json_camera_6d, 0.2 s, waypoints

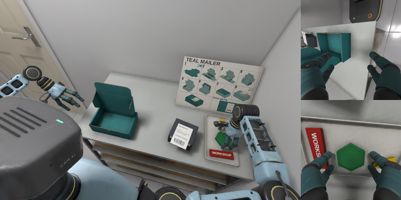R 378 189 763, 1 64 77, 15 -76 63, 87, tips 19 -52 131, 19 51 131, -19 51 131, -19 -51 131. L -393 22 780, 57 63 53, -78 21 58, 85, tips 19 51 131, 19 -51 131, -19 -50 131, -19 50 131. Base. Camera 1548, -1 -63 -78
{"right": {"position": [0.378, 0.189, 0.763], "rotation": [-0.989, -0.109, 0.102, 0.149, -0.764, 0.628], "gripper": 0.087, "thumb": [0.019, -0.052, 0.131], "index": [0.019, 0.051, 0.131], "middle": [-0.019, 0.051, 0.131], "ring": [-0.019, -0.051, 0.131]}, "left": {"position": [-0.393, 0.022, 0.780], "rotation": [-0.254, 0.751, -0.610, -0.783, 0.210, 0.585], "gripper": 0.085, "thumb": [0.019, 0.051, 0.131], "index": [0.019, -0.051, 0.131], "middle": [-0.019, -0.050, 0.131], "ring": [-0.019, 0.050, 0.131]}, "base": [0.000, 0.000, 0.000]}

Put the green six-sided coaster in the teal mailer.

{"right": {"position": [0.378, 0.197, 0.771], "rotation": [-0.990, -0.103, 0.098, 0.142, -0.766, 0.627], "gripper": 0.087, "thumb": [0.019, -0.050, 0.131], "index": [0.019, 0.050, 0.131], "middle": [-0.019, 0.050, 0.131], "ring": [-0.019, -0.050, 0.131]}, "left": {"position": [-0.393, 0.022, 0.781], "rotation": [-0.254, 0.752, -0.608, -0.786, 0.205, 0.583], "gripper": 0.085, "thumb": [0.019, 0.051, 0.131], "index": [0.019, -0.051, 0.131], "middle": [-0.019, -0.050, 0.131], "ring": [-0.019, 0.051, 0.131]}, "base": [0.000, 0.000, 0.000]}
